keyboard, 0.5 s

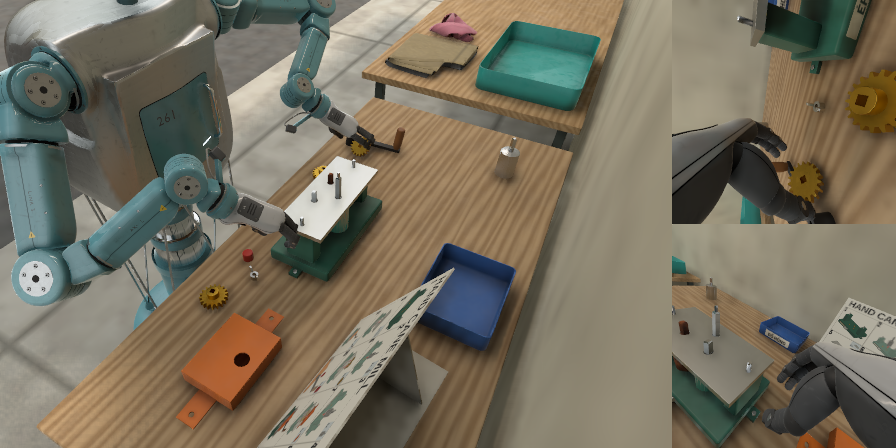R -110 654 653, 14 93 35, 94 -2 -34, 40, tips 15 19 124, 21 74 125, 4 74 125. L 58 733 1108, 36 80 49, -83 4 55, 76, tips 15 -1 125, 21 -93 126, 4 -92 126. Base. Camera 797, 1 69 72, 100 -1 0

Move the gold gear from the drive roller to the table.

R> x1 L> d4 f6 i2 q7 l4 x1
